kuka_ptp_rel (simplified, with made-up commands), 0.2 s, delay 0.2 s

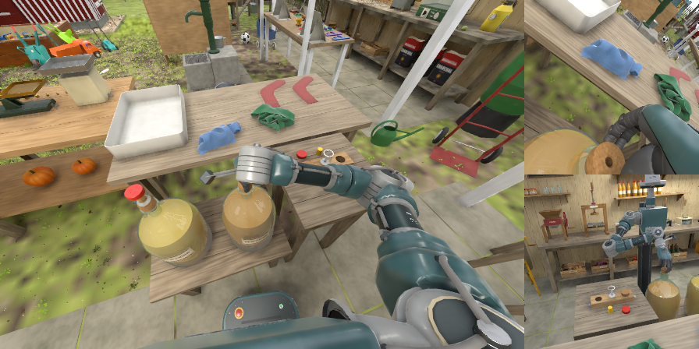R joints 59 32 -69 126 34 -96 69, 462 5 127, -1 0 -100, 99 15 -1, 39, tips 15 20 124, 23 73 125, 6 74 125, -10 43 56, -22 42 51. Torso joints 685. Base. Camera 128 -12 599, 61 -8 -79, -13 -99 0

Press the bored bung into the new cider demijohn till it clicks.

PTP_REL {A1 -1.23, A2 0.22, A3 -0.79, A4 -0.75, A5 -1.49, A6 1.43, A7 -0.08}
GRIP(23.6)
